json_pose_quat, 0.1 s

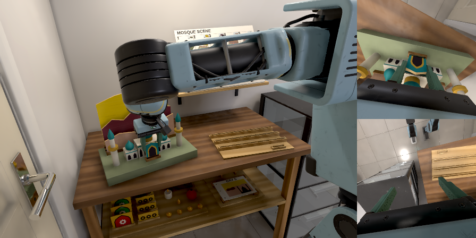R 341 -132 279, 0 0 -100, 0 100 0, 110. L 359 557 99, 26 5 -96, -17 98 0, 49. Base. Camera -337 633 513, 88 -23 -41, -28 -96 -5
{"right": {"position": [0.341, -0.132, 0.279], "rotation": [0.000, 0.000, 1.000, 0.000], "gripper": 0.110}, "left": {"position": [0.359, 0.557, 0.099], "rotation": [0.132, -0.086, 0.987, 0.011], "gripper": 0.049}, "base": [0.000, 0.000, 0.000]}

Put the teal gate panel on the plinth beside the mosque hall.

{"left": {"position": [0.359, 0.557, 0.095], "gripper": 0.039}}
